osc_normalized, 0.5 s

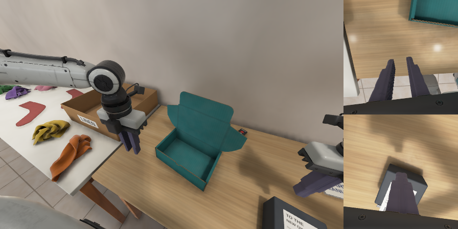R 398 -268 141, 0 0 -100, 0 -100 0, 0. L 336 251 162, 0 0 -100, 0 -100 0, 25. Base. Camera 151 31 511, 74 28 -61, 36 -93 0

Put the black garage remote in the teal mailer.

[-0.007, -0.009, 0.001, 0.000, 0.000, 0.000, 1.00, 0.004, -0.007, -0.001, 0.000, 0.000, 0.000, 0.62, 0.014, 0.000, 0.078]
